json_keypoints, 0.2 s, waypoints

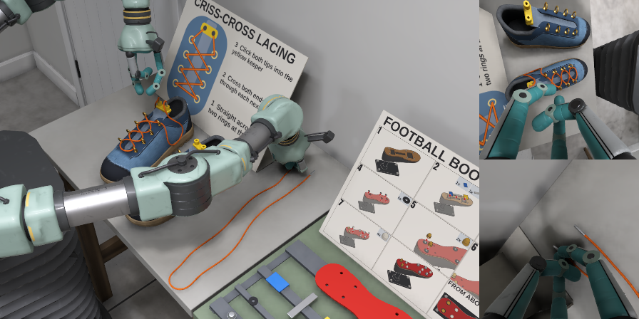R 752 -218 14, 38 18 -91, -82 -38 -42, 8, tips 0 24 113, 6 3 144, -5 3 144. L 489 26 190, -20 -33 -92, -82 -46 35, 22, tips 0 -29 103, 12 -7 146, -12 -7 147. Base. Camera 73 -977 1000, 40 59 -70, 83 -56 0
{"right": {"points": [706.0, -239.4, 122.9, 763.5, -212.8, 20.0, 740.5, -223.4, 8.2], "thumb": [0.0, 24.3, 113.3], "index": [5.7, 2.7, 144.2], "middle": [-4.6, 2.7, 144.2]}, "left": {"points": [513.3, 65.3, 300.5, 471.8, 16.2, 197.0, 505.7, 35.5, 182.6], "thumb": [0.0, -28.6, 102.6], "index": [12.1, -7.0, 146.2], "middle": [-12.1, -6.6, 146.8]}, "base": [0.0, 0.0, 0.000]}

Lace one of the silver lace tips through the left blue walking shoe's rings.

{"right": {"points": [705.0, -242.6, 131.2, 765.4, -214.7, 29.8, 736.7, -227.9, 15.0], "thumb": [0.0, 24.2, 114.0], "index": [-10.1, 0.7, 135.4], "middle": [12.0, 0.6, 134.4]}, "left": {"points": [513.3, 65.2, 300.5, 472.1, 16.4, 196.9, 505.4, 35.3, 182.8], "thumb": [0.0, -27.6, 100.6], "index": [12.2, -7.1, 146.2], "middle": [-12.6, -6.6, 146.7]}, "base": [0.0, 0.1, 0.000]}
